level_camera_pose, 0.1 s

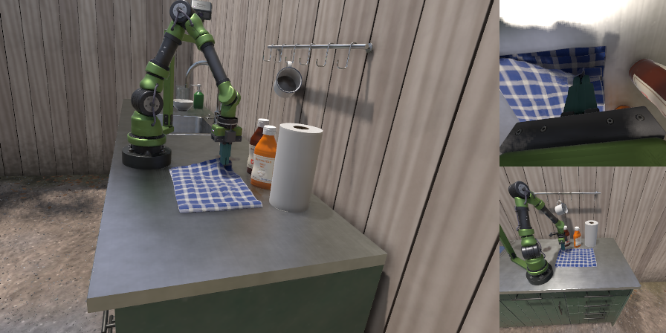R -53 336 1021, 0 100 0, 91 0 41, 2. Camera 385, 3 32 95, 99 -11 0
R487584505500600500591500541002

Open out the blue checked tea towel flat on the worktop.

R487574502500600500591500541003
